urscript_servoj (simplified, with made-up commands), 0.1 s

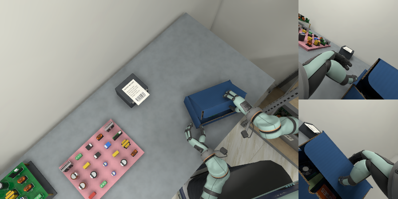R joints 33 35 -52 130 17 -92 88, 442 -60 150, 47 12 -87, 85 20 49, 42, tips 13 13 104, 17 67 106, 3 66 105. L joints -11 10 -41 121 -52 -65 165, 394 106 105, 87 -43 -23, -44 -90 -2, 27, tips 12 -17 104, 18 -58 106, 3 -56 105. Torso joints 292. Base. Camera 246 368 1096, 32 -11 -94, -33 -94 0
right: servoj([0.5789, 0.6143, -0.9065, 2.2753, 0.2930, -1.6083, 1.5403])
right: rq_move(123)
right: set_thumb([0.013, 0.013, 0.104])
right: set_index([0.017, 0.067, 0.106])
right: set_middle([0.003, 0.066, 0.105])
left: servoj([-0.1841, 0.1808, -0.7226, 2.1157, -0.9003, -1.1318, 2.8713])
left: rq_move(169)
left: set_thumb([0.012, -0.017, 0.104])
left: set_index([0.018, -0.058, 0.106])
left: set_middle([0.003, -0.056, 0.105])
set_torso([0.292])
set_base([0.000, 0.000, 0.0000])

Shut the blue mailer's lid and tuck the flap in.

right: servoj([0.5277, 0.6400, -0.9794, 2.2673, 0.0616, -1.4988, 1.5879])
right: rq_move(127)
right: set_thumb([0.012, 0.014, 0.104])
right: set_index([0.018, 0.066, 0.106])
left: servoj([-0.2054, 0.2724, -0.6735, 2.2276, -0.7575, -1.0855, 2.6741])
left: rq_move(182)
left: set_thumb([0.012, -0.022, 0.104])
left: set_index([0.018, -0.057, 0.106])
left: set_middle([0.003, -0.057, 0.105])
set_base([0.000, 0.000, -0.0002])
